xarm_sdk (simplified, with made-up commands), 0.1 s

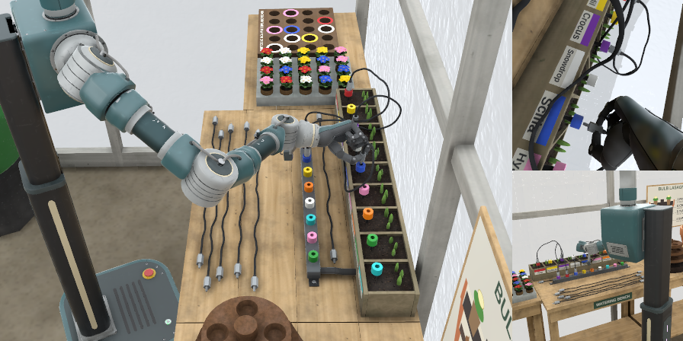R 668 -353 149, 46 -83 -32, 89 45 11, 3, tips 18 34 106, 19 58 108, 6 46 62, -10 44 56, -22 43 51. Base. Camera -40 -1353 1192, 28 69 -67, 92 -40 -3
arm.set_servo_cartesian([668.2, -353.4, 148.6, 161.2, 70.5, 98.9])
arm.set_gripper_position(31)
arm.move_thumb(17.7, 33.6, 106.1)
arm.move_index(19.1, 58.3, 108.3)
arm.move_middle(6.3, 45.8, 62.0)
arm.move_ring(-10.1, 43.7, 55.7)
arm.move_little(-22.5, 42.5, 50.9)
base.move(0.0, 0.0, 0.0)

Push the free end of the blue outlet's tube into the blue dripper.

arm.set_servo_cartesian([668.6, -353.9, 144.2, 161.2, 70.5, 99.0])
arm.set_gripper_position(0)
arm.move_thumb(17.7, 39.8, 102.0)
arm.move_index(20.4, 49.6, 104.4)
arm.move_middle(6.3, 45.3, 62.4)
arm.move_ring(-10.2, 43.3, 55.0)
arm.move_little(-22.2, 42.4, 51.1)
base.move(0.1, -0.1, 0.0)
